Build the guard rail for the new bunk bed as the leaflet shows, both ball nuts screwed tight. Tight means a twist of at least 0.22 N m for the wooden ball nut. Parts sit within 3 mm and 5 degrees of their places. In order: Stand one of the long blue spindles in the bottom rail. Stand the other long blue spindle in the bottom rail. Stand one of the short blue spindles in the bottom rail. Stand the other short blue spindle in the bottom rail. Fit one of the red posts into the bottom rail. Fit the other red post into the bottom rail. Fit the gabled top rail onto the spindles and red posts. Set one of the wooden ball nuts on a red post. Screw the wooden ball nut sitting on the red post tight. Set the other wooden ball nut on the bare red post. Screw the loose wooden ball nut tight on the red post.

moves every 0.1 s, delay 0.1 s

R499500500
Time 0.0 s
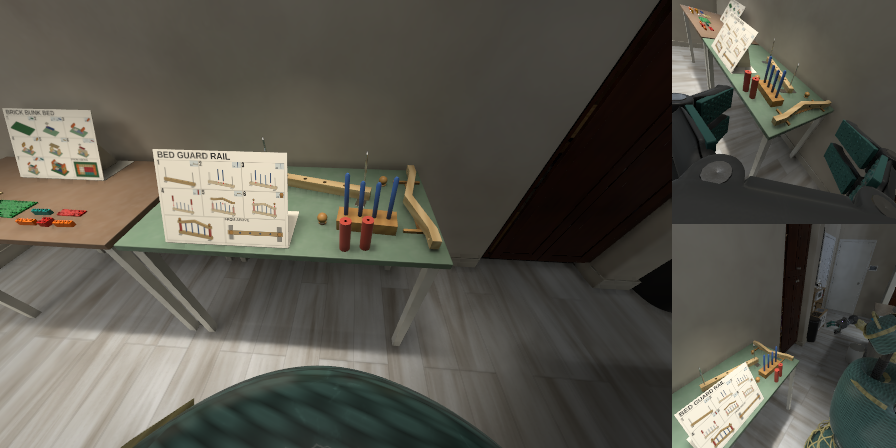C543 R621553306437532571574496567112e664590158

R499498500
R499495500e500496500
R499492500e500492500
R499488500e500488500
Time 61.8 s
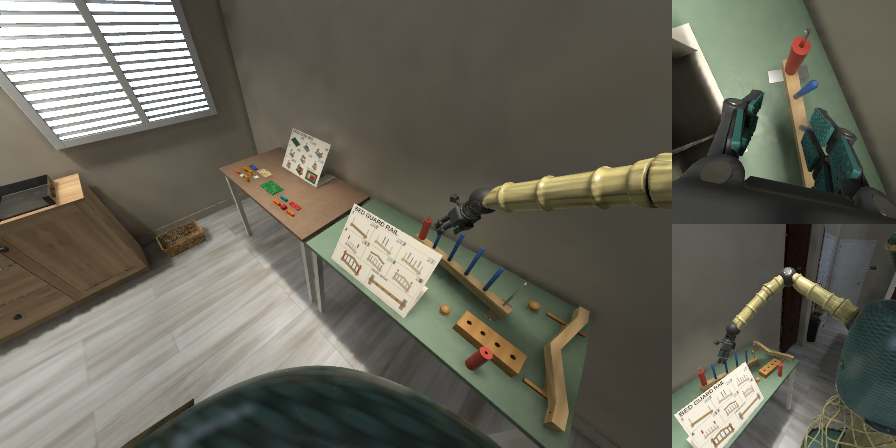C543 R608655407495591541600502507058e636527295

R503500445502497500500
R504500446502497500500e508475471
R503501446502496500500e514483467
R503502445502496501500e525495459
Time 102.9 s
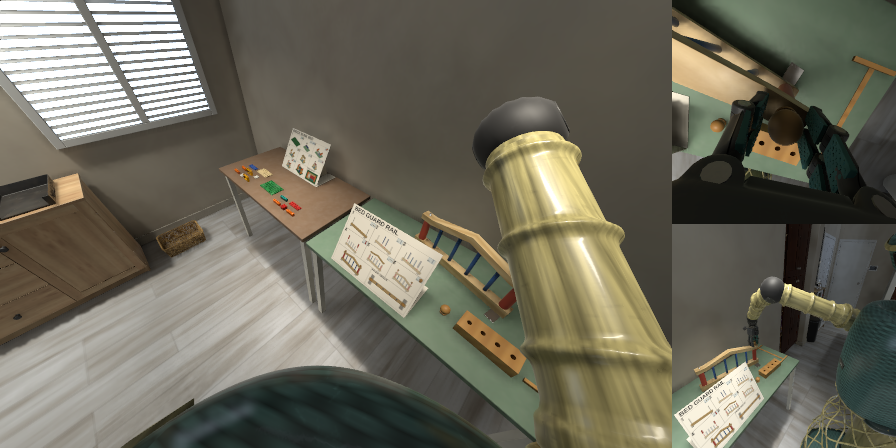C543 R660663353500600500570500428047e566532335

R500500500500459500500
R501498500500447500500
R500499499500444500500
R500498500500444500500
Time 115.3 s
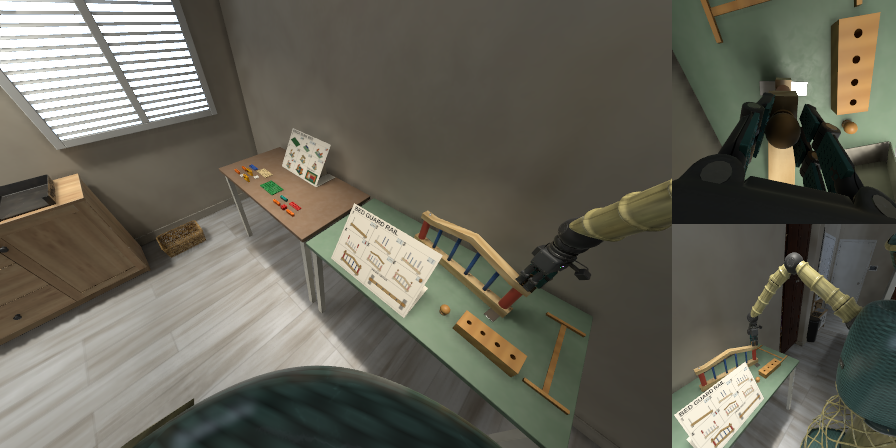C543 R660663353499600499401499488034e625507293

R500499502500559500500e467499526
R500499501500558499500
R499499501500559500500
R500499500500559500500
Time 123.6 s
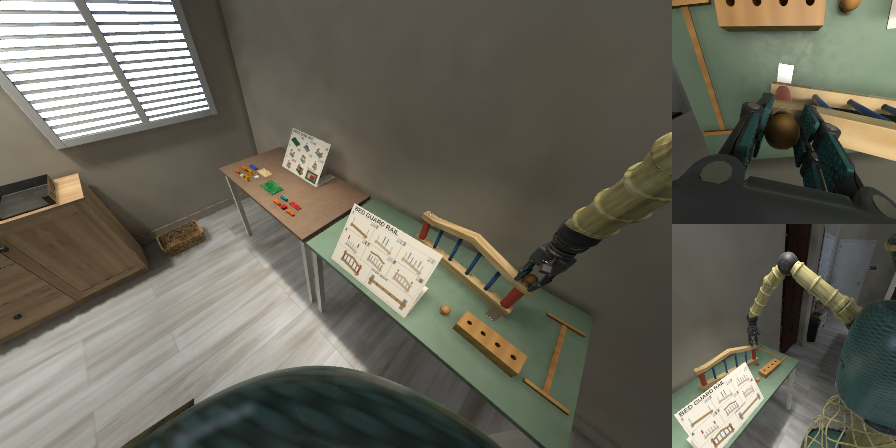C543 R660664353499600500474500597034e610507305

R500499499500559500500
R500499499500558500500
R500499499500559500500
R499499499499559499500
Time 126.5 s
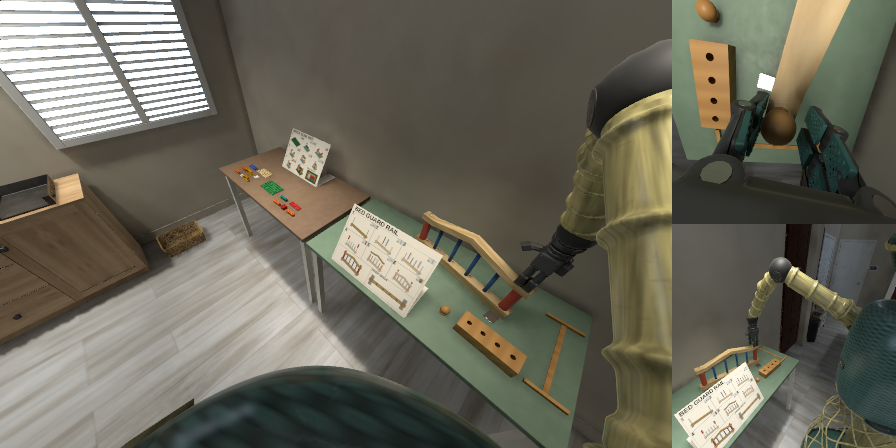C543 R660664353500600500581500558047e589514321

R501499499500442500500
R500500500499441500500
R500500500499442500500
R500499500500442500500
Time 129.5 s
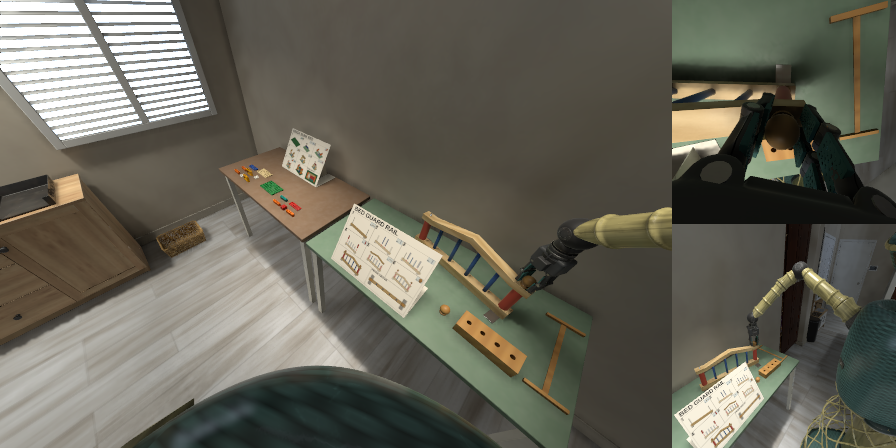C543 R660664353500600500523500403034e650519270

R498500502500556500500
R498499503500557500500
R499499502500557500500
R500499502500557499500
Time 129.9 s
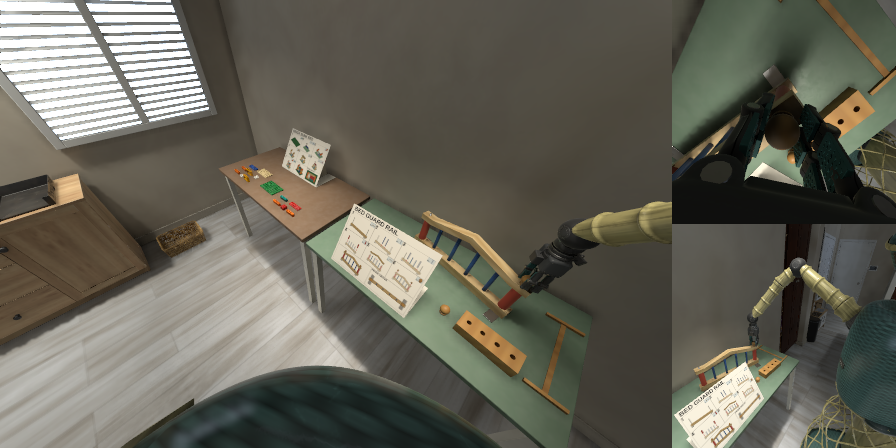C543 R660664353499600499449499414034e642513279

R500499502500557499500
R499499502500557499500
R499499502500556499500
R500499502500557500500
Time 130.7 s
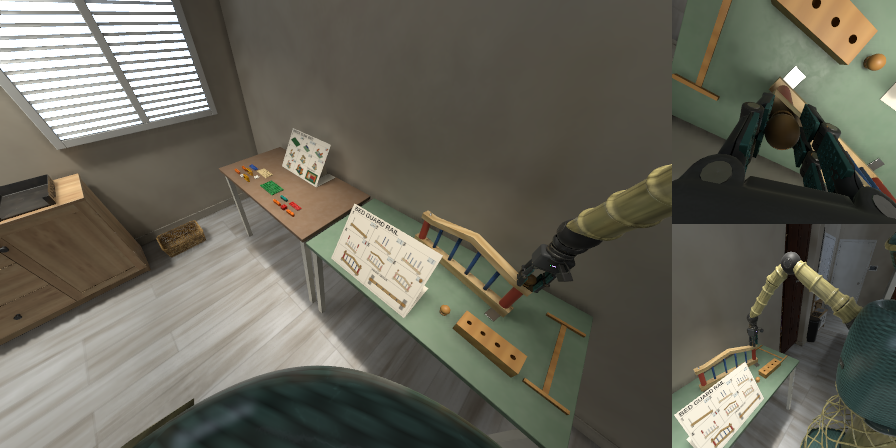C543 R660664353499600499422500562034e618507299

R500499499500557500500
R500499499500557500500
R500499499500557500500
R500499499500556499500
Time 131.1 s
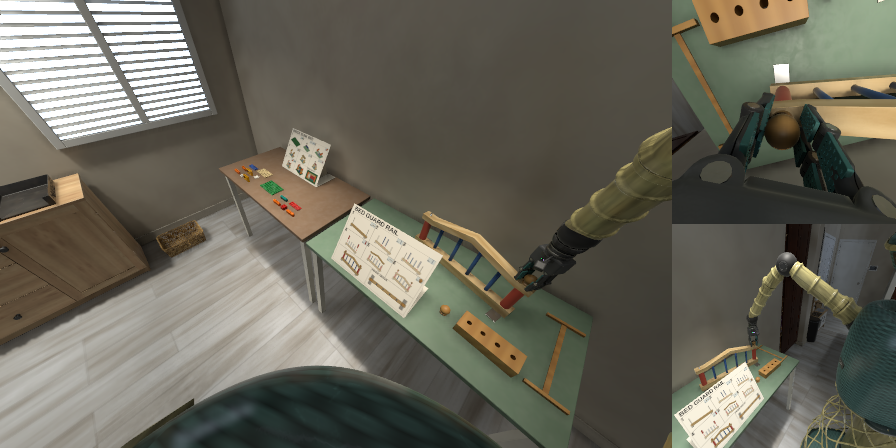C543 R660664353499600500496500600034e606509309

R500499498500556499500
R499499498500556500500
R499499498500557500500
R499499499499556500500
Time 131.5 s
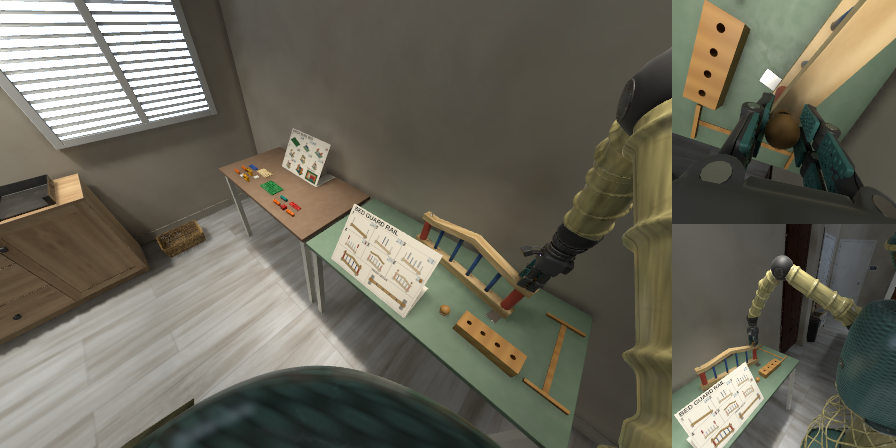C543 R660664353499600500572501569034e593513318

R499499499499556500500
R499499499499554500500
R499499499500545500500
R498499500500534500500
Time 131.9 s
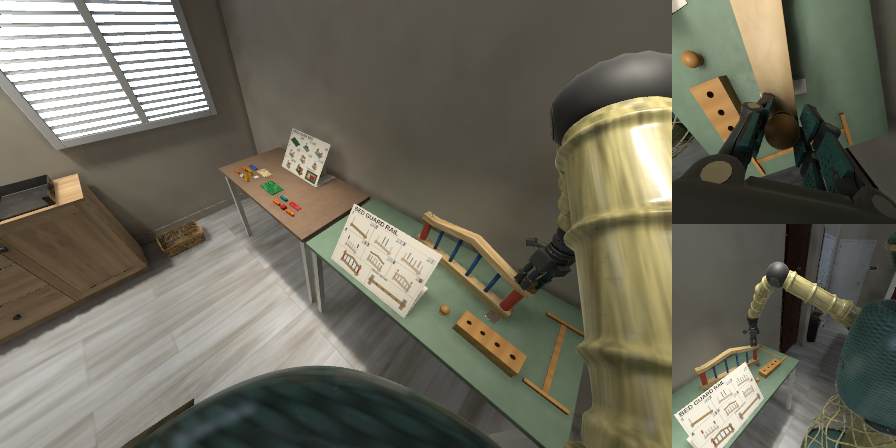C543 R661664353500600500600500492034e581520326

R499499500500528500500
R499499500500527500500
R498499501500527500500
R498499501500525501500
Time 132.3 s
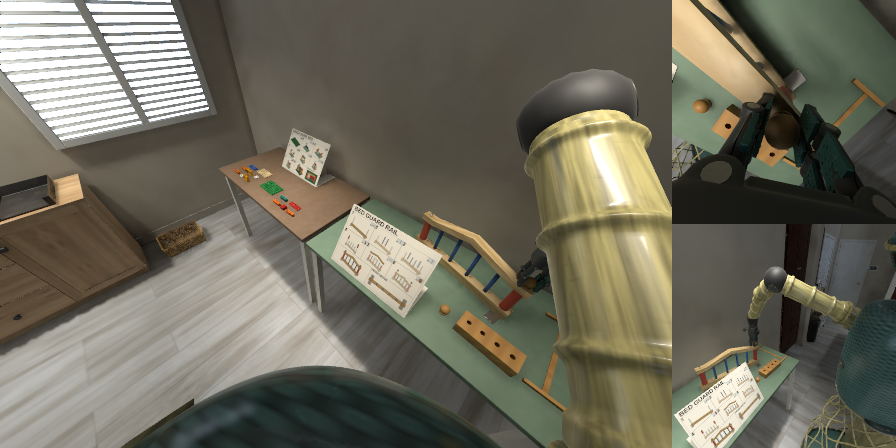C543 R661664353500600500585500447034e575524330

R499499501500516501500e492508505
hold
R499499501
hold
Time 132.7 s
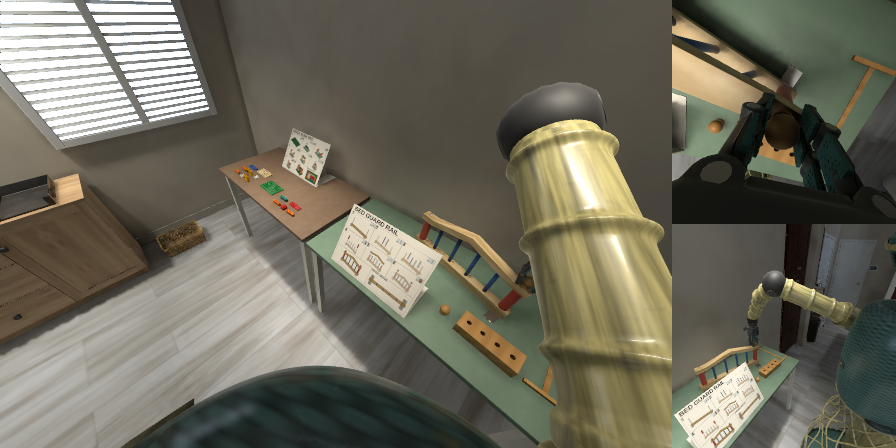C543 R661664353500600500570500428034e572527332

R499499501500501500500
R499499501500510500500
R499499501500520500500
R499499501500524500500
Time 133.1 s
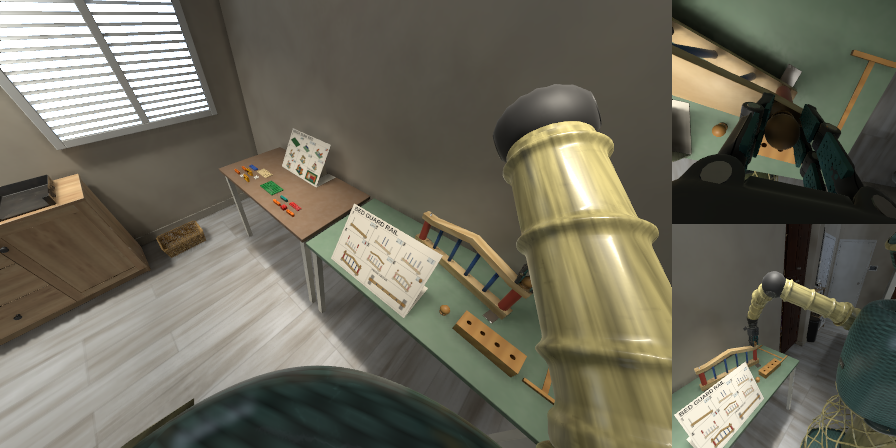C543 R660664353500600500561500421034e571528333

R499499500500523500500
R498499501500515500500
R499499501
hold
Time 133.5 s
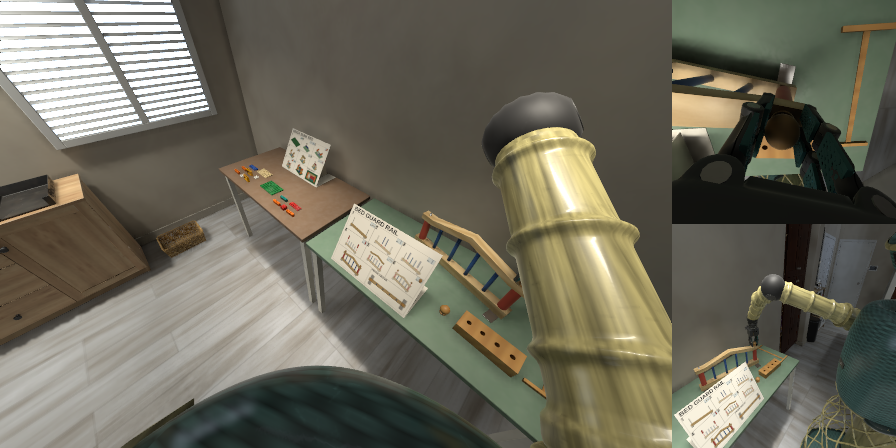C543 R660664353500600499538499407034e568531334

hold
hold
R500500500500500500500
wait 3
R499500500500500500512
hold
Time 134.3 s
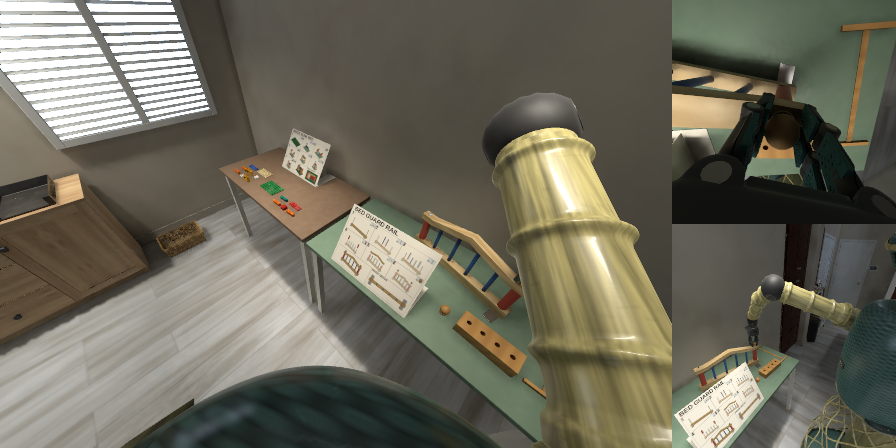C543 R661664353500600499537499407034e569531334

hold
hold
R500499500500491500500
R500499500500471500500
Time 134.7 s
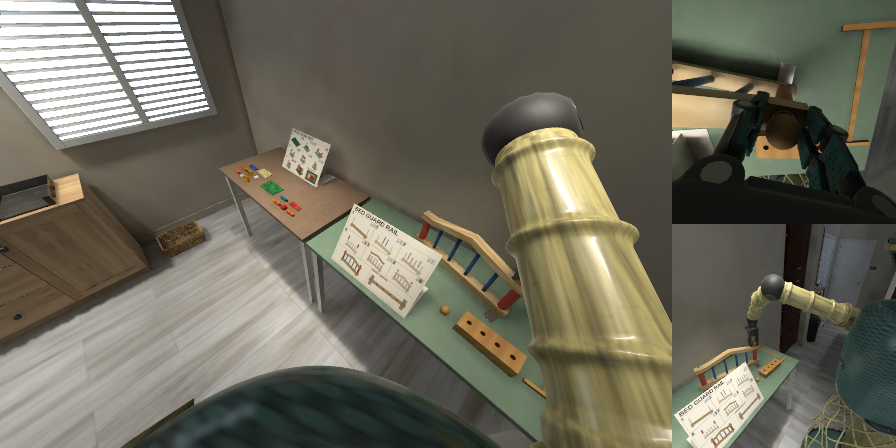C543 R660664353500600499537499407047e569531334

R500499500500455500500
R500499500500447500500e519483489
R500499500500445500500
R500500500500443500500
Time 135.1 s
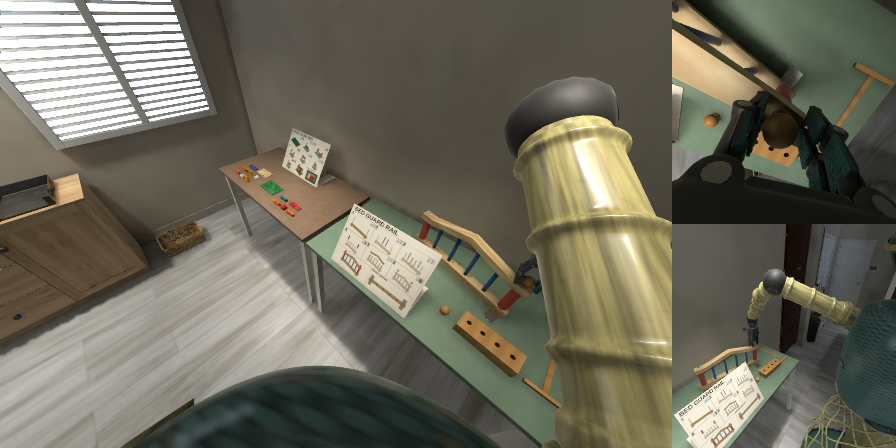C543 R660664353500600500582500443047e574525330

R500499500500441500500
R500499499500441500500
R501499499500441500500
R501499499500441500500
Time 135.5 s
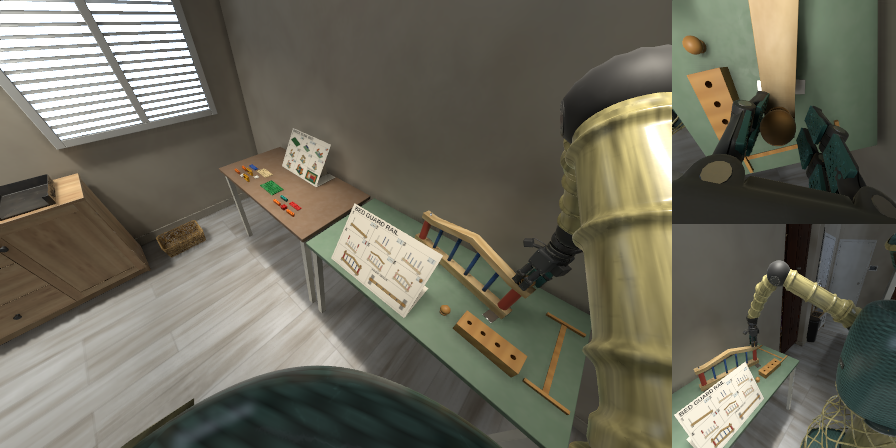C543 R660664353500600500596500527047e586516323

R501499499500441500500
R501499499499441500500e529489481
R500500499499441500500
R499500500500441501500
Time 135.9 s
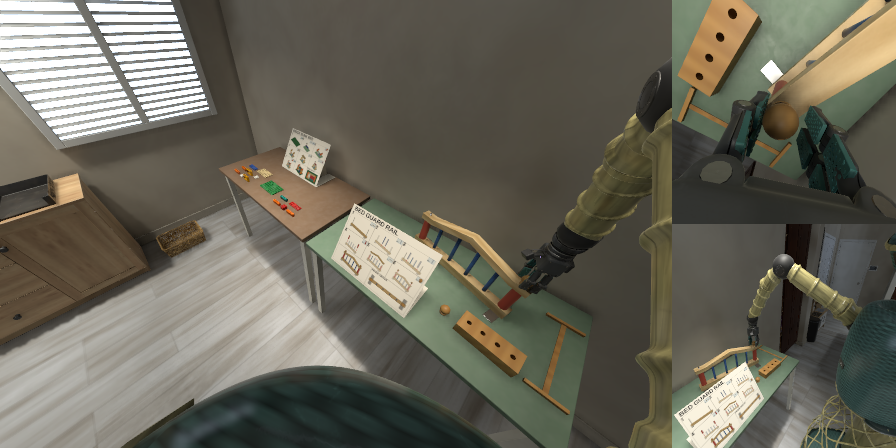C543 R660664353500600499539501592047e599510314

R500499500500441501500
R501499499500442500500
R500500500500442500500
R499500500500442500500
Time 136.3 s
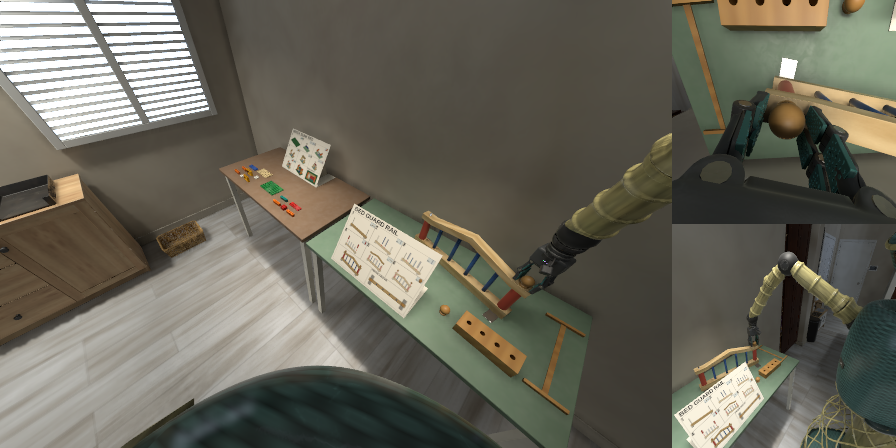C543 R660664353499600499452500588047e612508304

R499499500500442500500
R499500499500441500500
R500500499500443500460
R501500499500463500460
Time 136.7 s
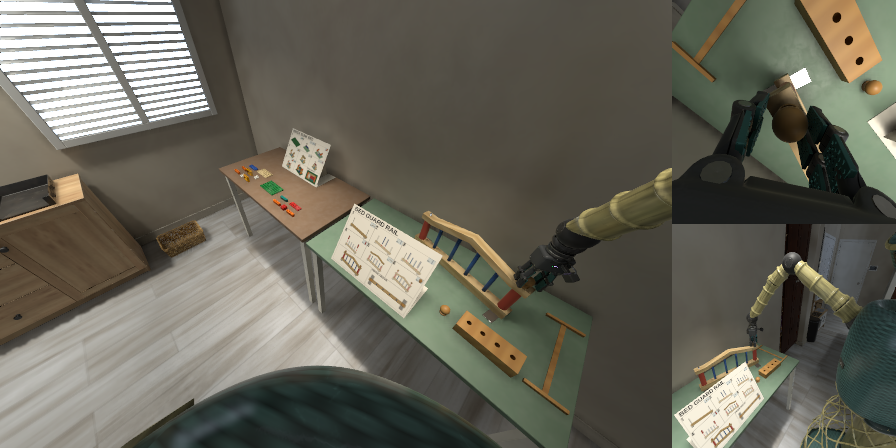C543 R660664353500600499402500518047e625508294

R501500500500487500460
R500500500500499500490
R500500500500501500490
R500500500500501500490
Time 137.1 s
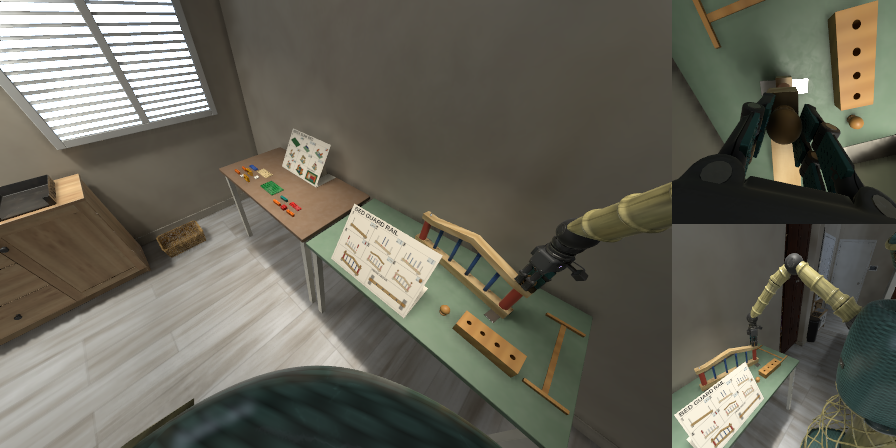C543 R660664353500600499401500485033e629509290

hold
hold
hold
hold
R500500500500511500500
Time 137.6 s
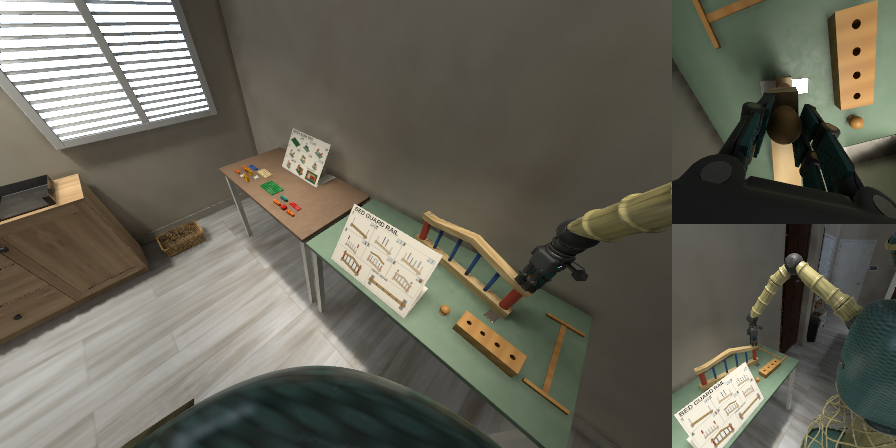C543 R660664353500600499401500485033e629509290

R500500500500522500500
R500500500500526500500
R500500500500524500500
R500500500500515500500
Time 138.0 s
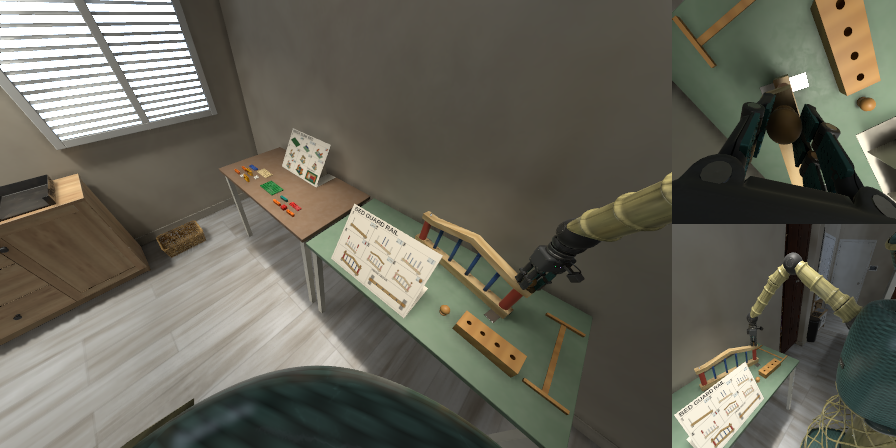C543 R660664353500600499401500515033e626508293

R500500500500506500500
hold
hold
R500500500500523500500
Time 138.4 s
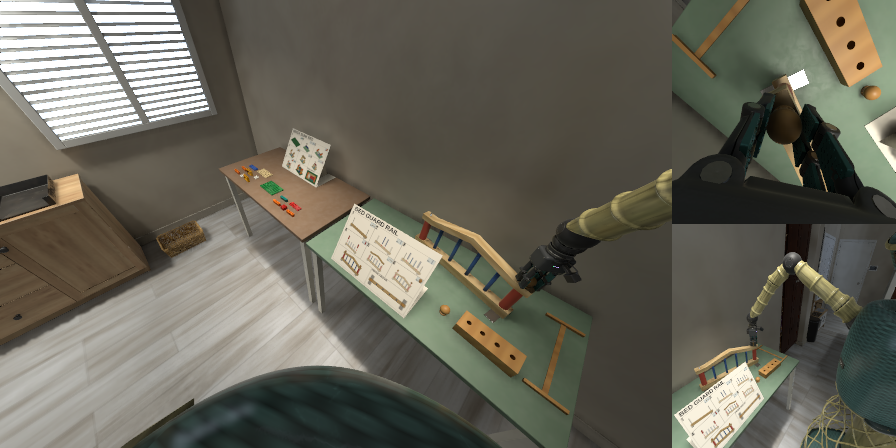C543 R660664353500600499403500524033e624508295

R499500500500545500500
R499500500500553500500
R499500500500555500500
R499500500500555500500
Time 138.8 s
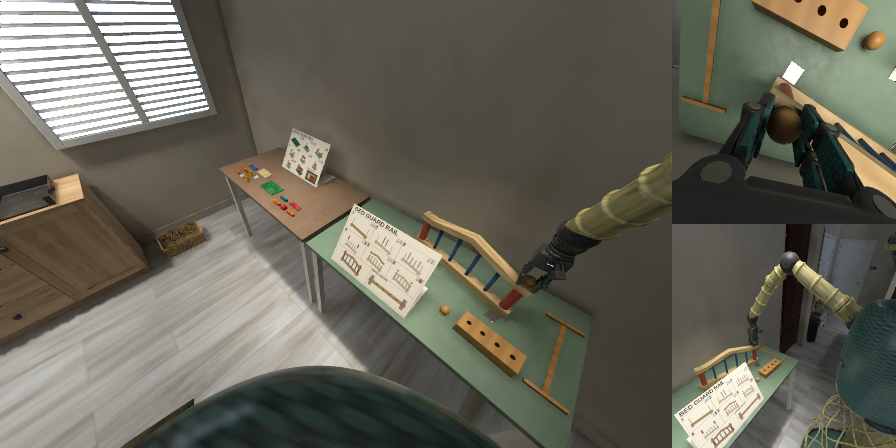C543 R660664353500600499436500577033e616507301

R499500500500555500500
R499500501500554500500
R499500501500553500500
R499500501500554500500
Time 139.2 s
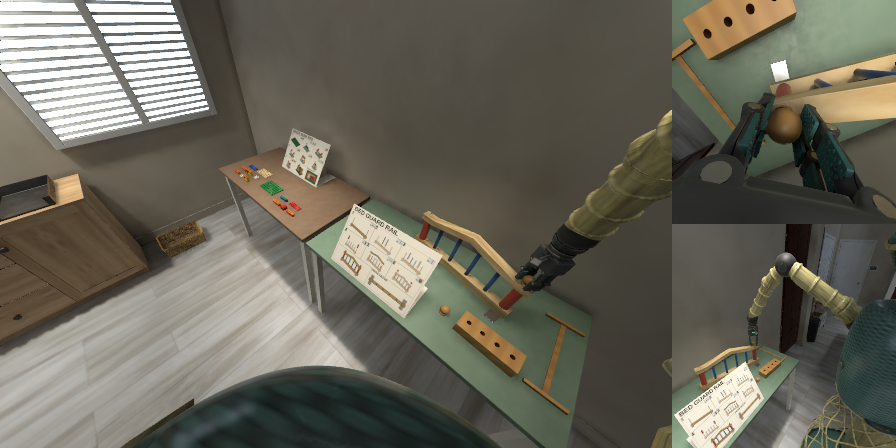C543 R660664353499600499514501599033e604509310

R499500501500554500500
R498500501500554499500
R498500501500554499500
R498500501500554499500
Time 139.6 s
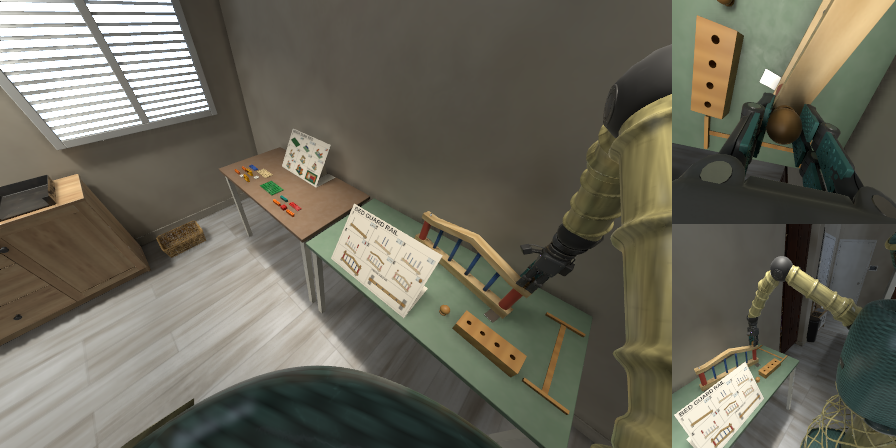C543 R660664353499600500582501557033e593513319

R499500501500550500500
R499500501500531500500
R499500501500511499500
hold
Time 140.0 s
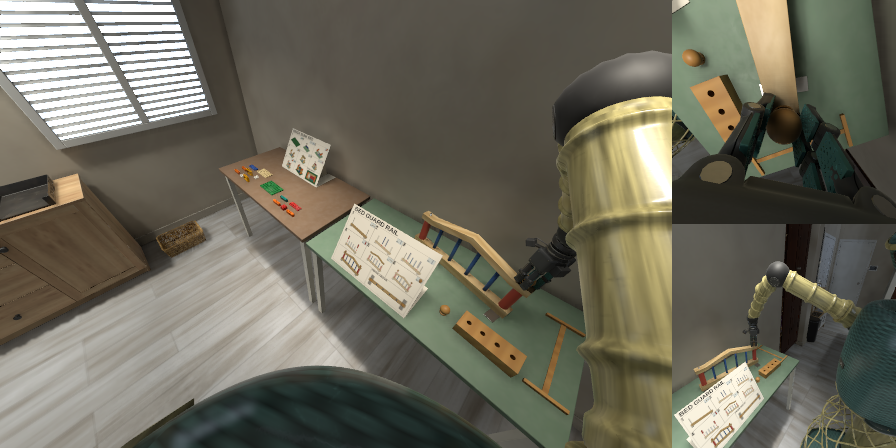C543 R660664353499600500600501502033e583519325

hold
R499500500500499500514
hold
hold
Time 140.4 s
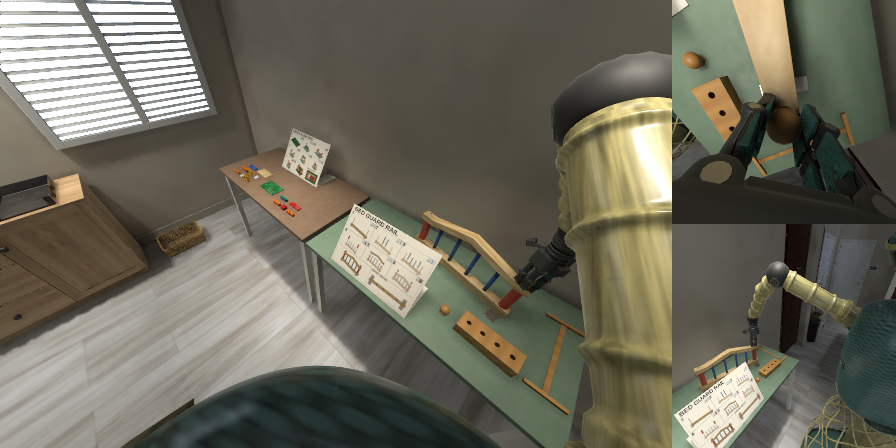C543 R660665353499600500600501501038e583519325

hold
R500499500500496499500
R500500500500477499500e507495495
R500500499499457500500
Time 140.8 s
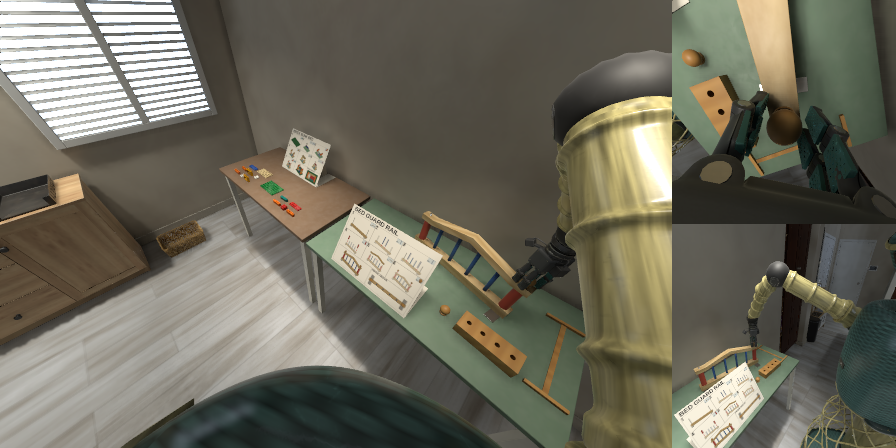C543 R660664353500600500600500508047e583519325

R501500499499447500500
R501499499500445500500
R500499500500445500500
R500499500500446500500
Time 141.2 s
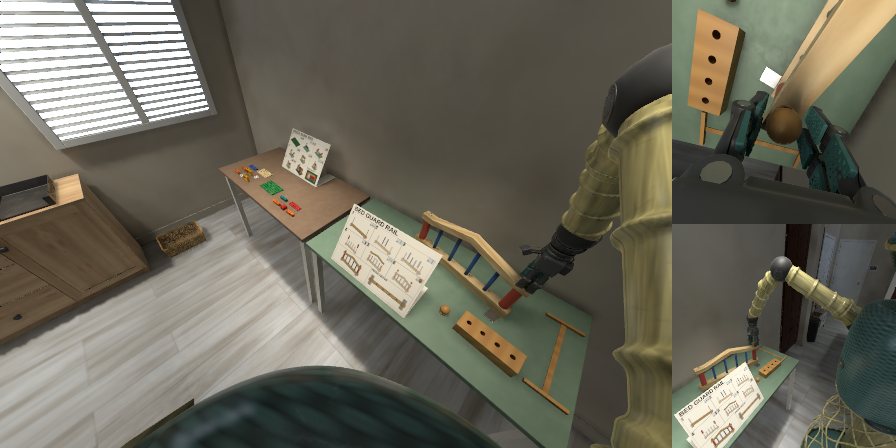C543 R660665353500600499565501576047e592513319

R500499500500446500500
R500500499500446500500
R500499499500446500500
R500499500500447500500
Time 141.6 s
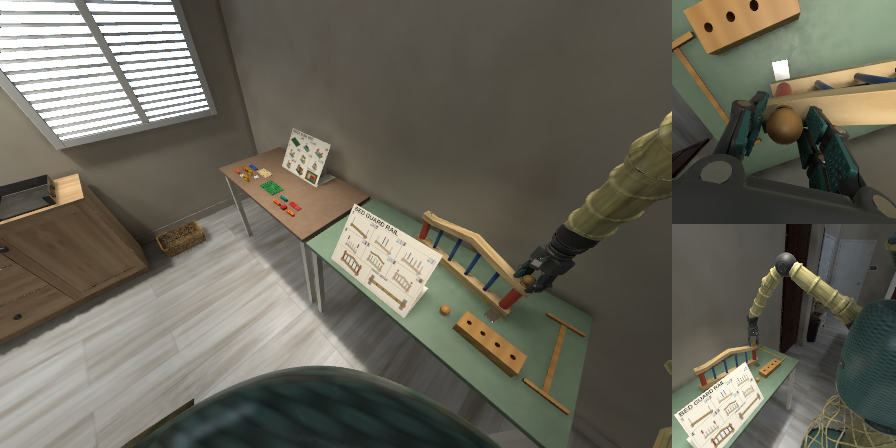C543 R660664353500600500487500599047e605509310

R500500500499447500500
R500500500499446500500
R500499500500446500500
R500499499500447501500
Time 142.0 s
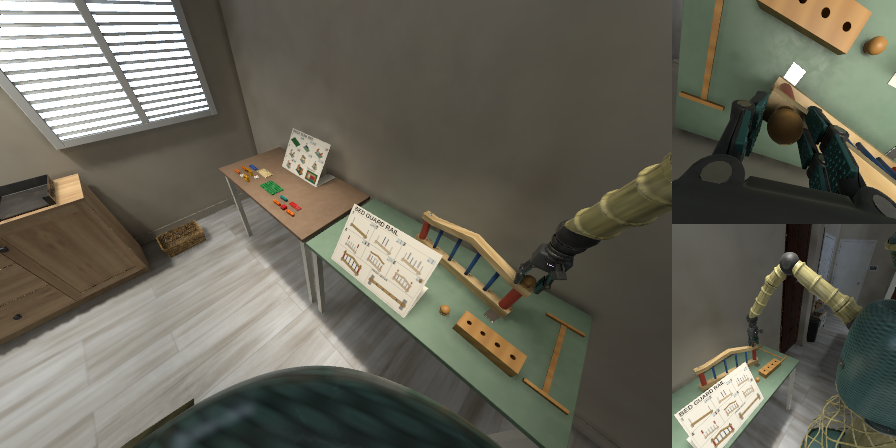C543 R660664353500600499419501559047e616508301

R500500499500446501500
R500500499500446500500
R500500500500446500500
R499500500500447500500
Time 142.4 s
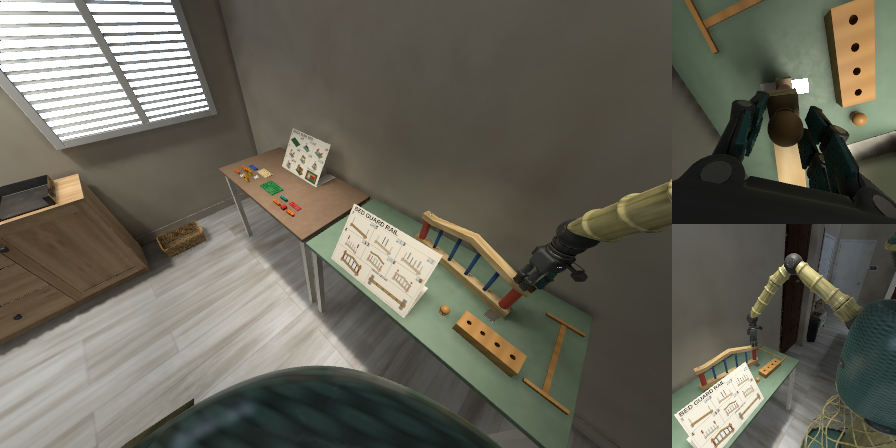C543 R660664353500600499402499481047e628509291

R499500500500446500500
R500499499500450500460
R500499499500469500460
R499500500500489500460
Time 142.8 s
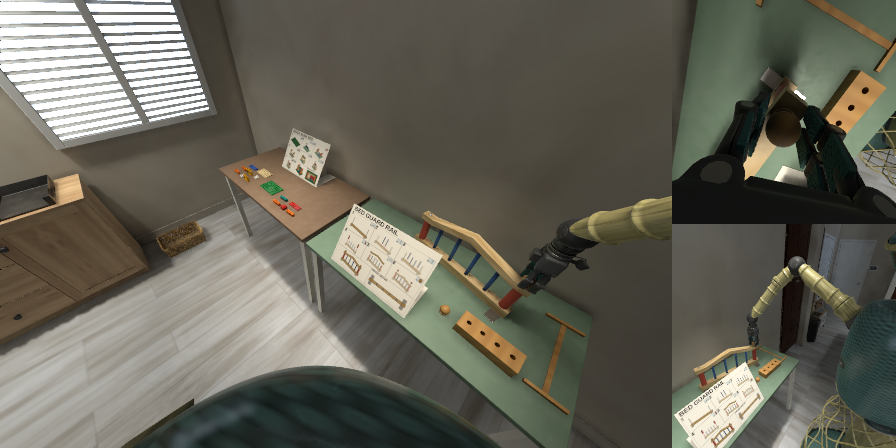C543 R660664353500600499442499419036e639512282

R499500501500499500490
R499500501500501500490
R499500500500501500490
hold
hold
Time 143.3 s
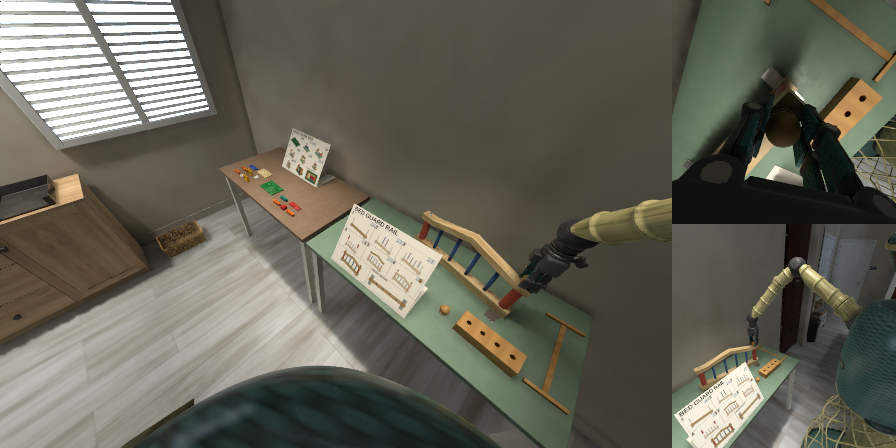C543 R660664353500600499445499417034e640513280

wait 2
R499500500500524500500
R498500500500548500500
R498500501500557500500
R499500502500558500500
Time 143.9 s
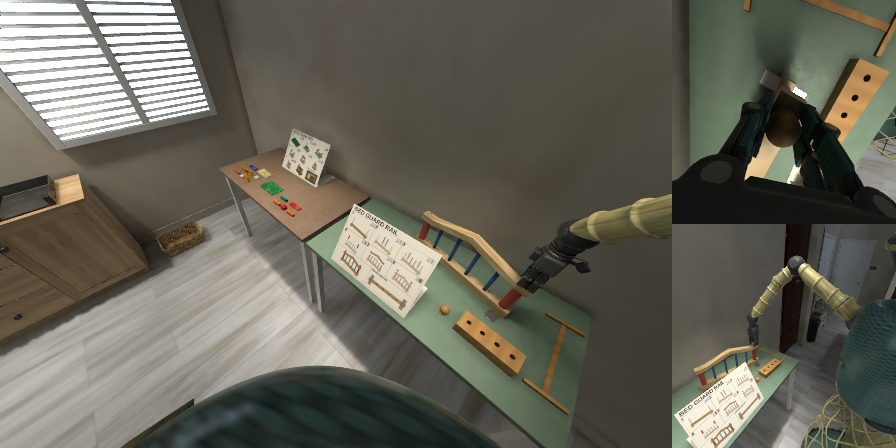C543 R660664353499600499419499441034e636511285

R500500502500559500500
R500500502499558500500
R500500502499558500500
R501500501500557499500
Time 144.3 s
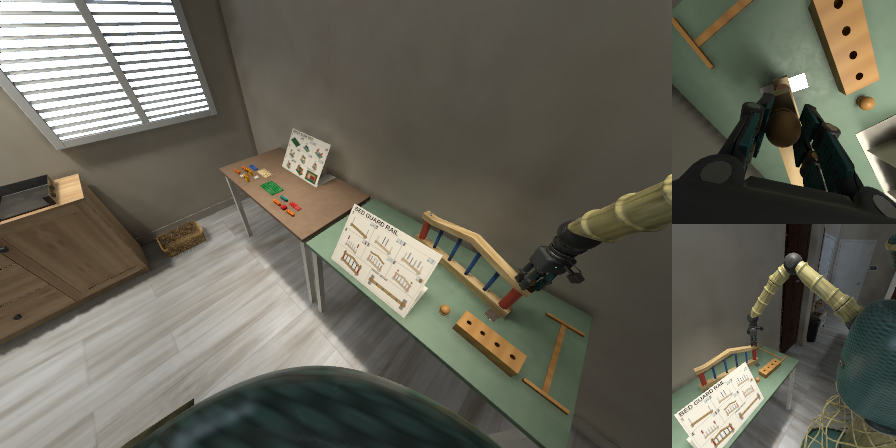C543 R660664353499600499402499522034e624508294

R499499500500500500500
hold
hold
hold
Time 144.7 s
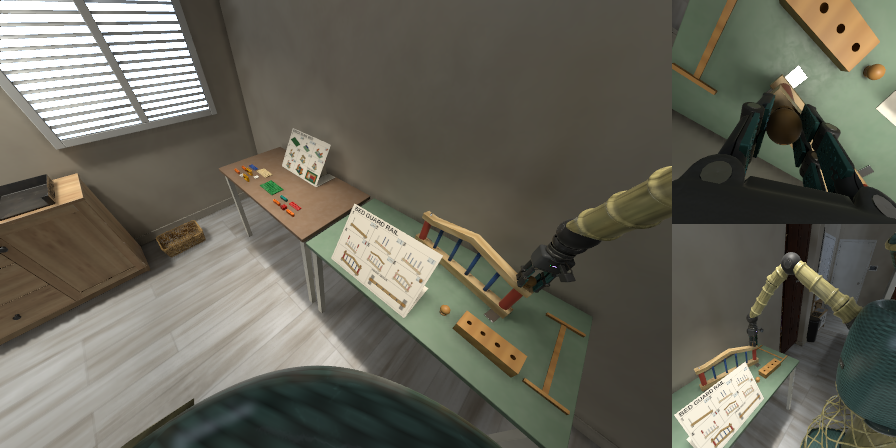C543 R660665353499600499410500544034e621508298

R499499500
hold
R499499500500505500500
R499499500500517500500
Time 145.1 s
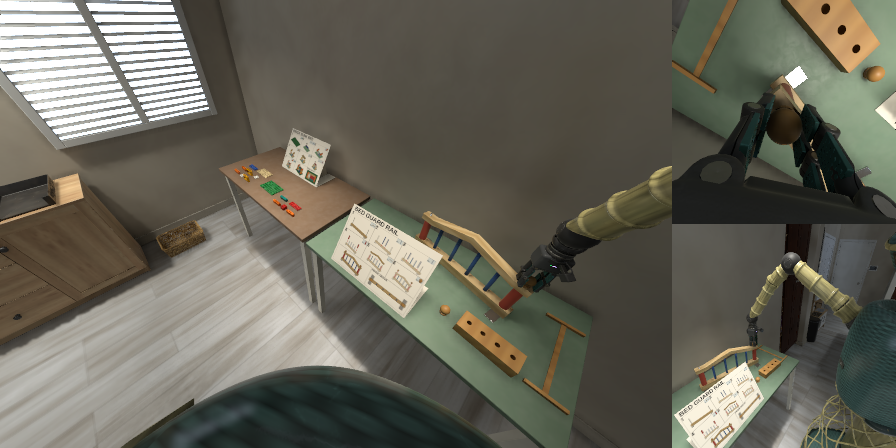C543 R660665353499600499410500543034e621508297

R499499500500519500500
R499499500500511500500
hold
R500499500
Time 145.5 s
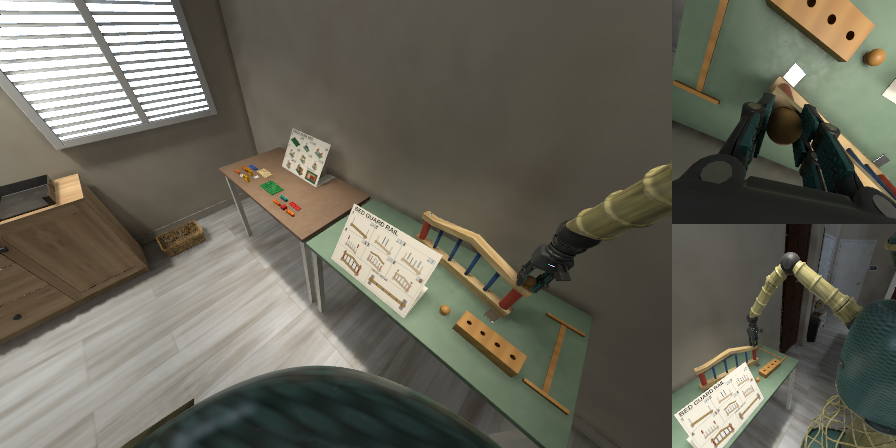C543 R660665353499600499419499558033e619508299

R500500500500500500500
hold
hold
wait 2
R499500500500511500500
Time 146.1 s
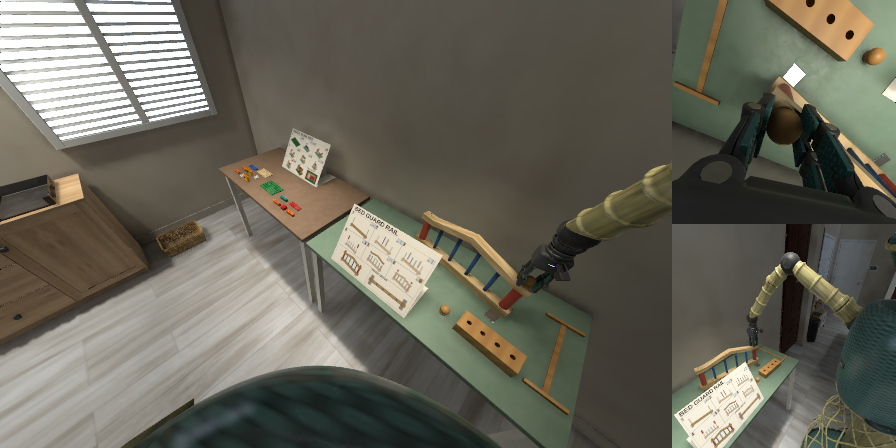C543 R660665353499600499419499559033e619508299

R499500500500521500500
R499499500500517500500
R499499500500496500500
hold
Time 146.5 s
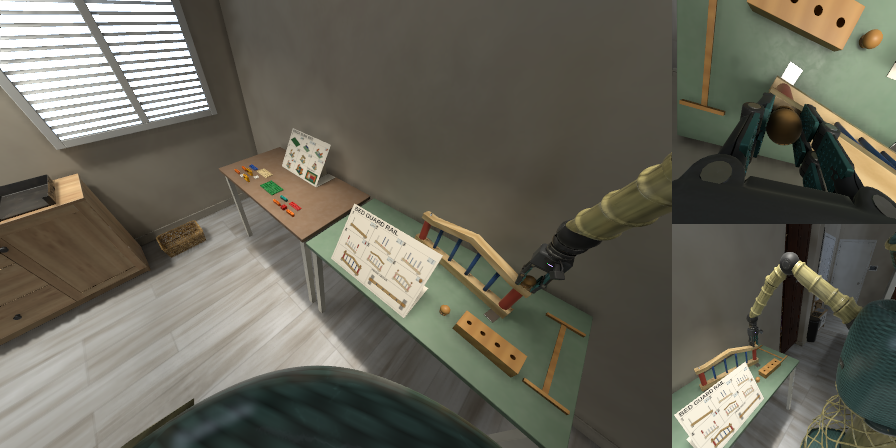C543 R660665353498600499430499571033e617508301

hold
hold
hold
R500499500500510500500
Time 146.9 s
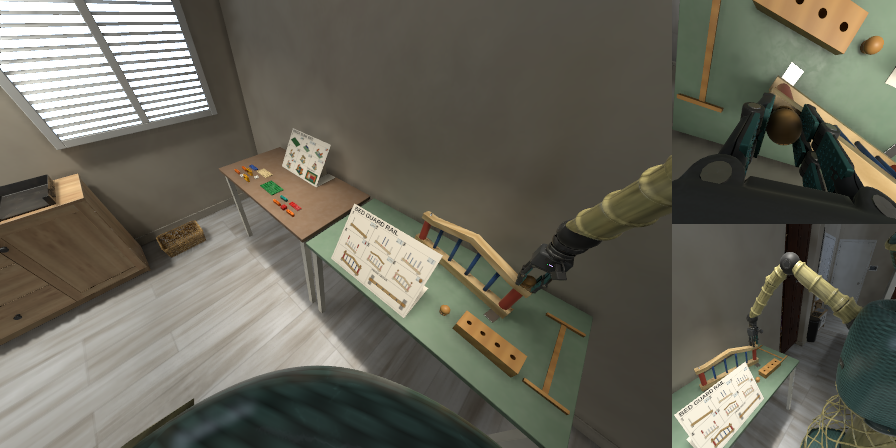C543 R660665353498600499426499567033e617508300

R500499500500520500500
R500499500500518500500
R499499500500495500500
hold
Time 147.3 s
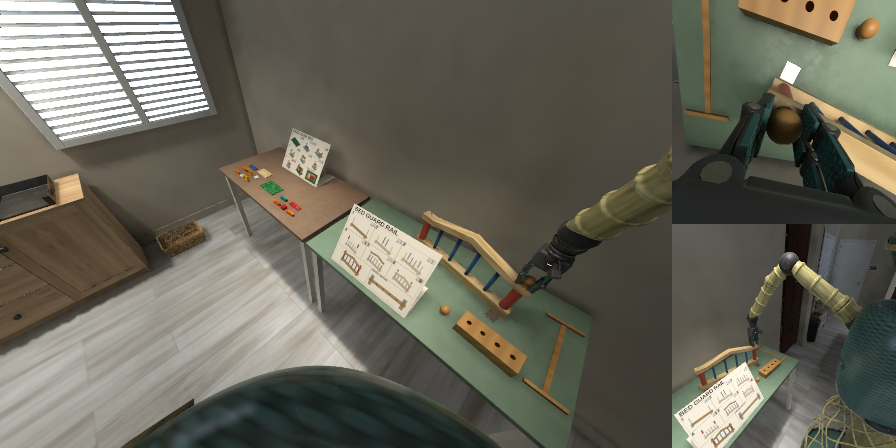C543 R660665353498600499437499578034e615508302

hold
hold
hold
R499499500500510500500
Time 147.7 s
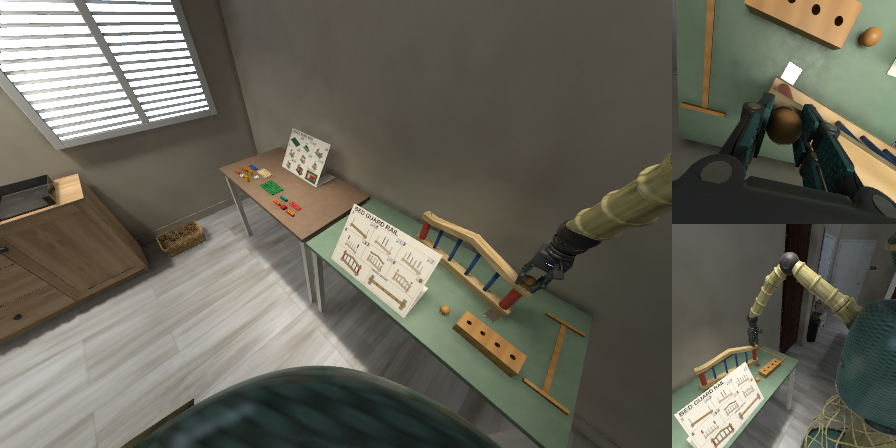C543 R660665353498600499432499573033e616508301

R499499500500520500500
R499499500500518500500
R499499500500494500500
hold
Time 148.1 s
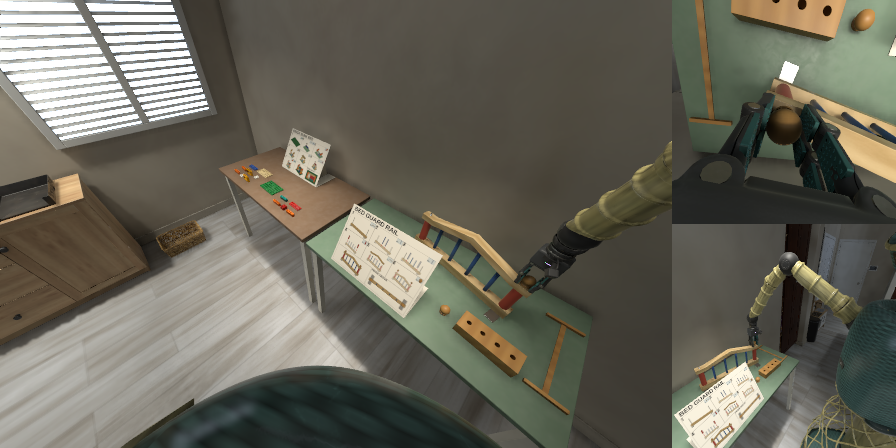C543 R660665353498600500445499583034e614508303

hold
hold
hold
R499499500500509500500
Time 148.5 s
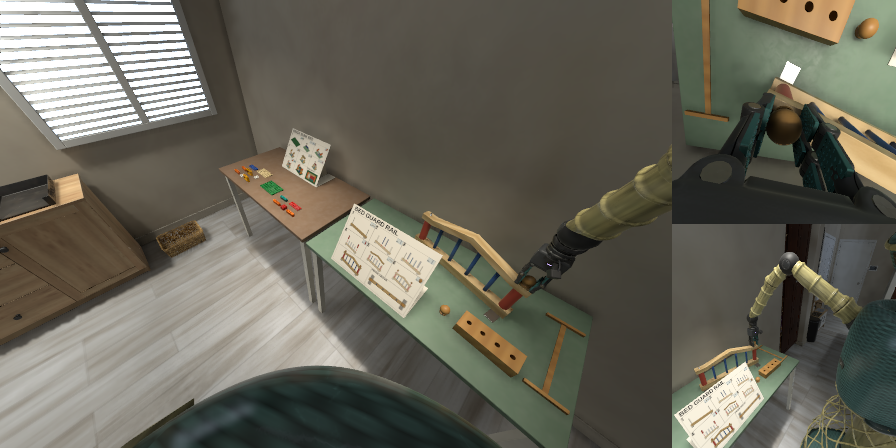C543 R660665353498600499439499579033e615508302

R499499500500519500500
R499499500500517500500
R499499500500497500500
hold
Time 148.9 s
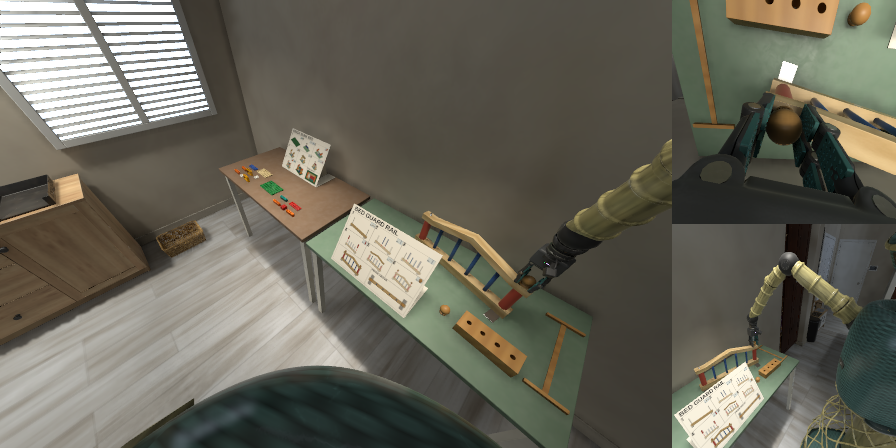C543 R660665353498600500451499587034e613508303

hold
hold
hold
R499499500500510500500
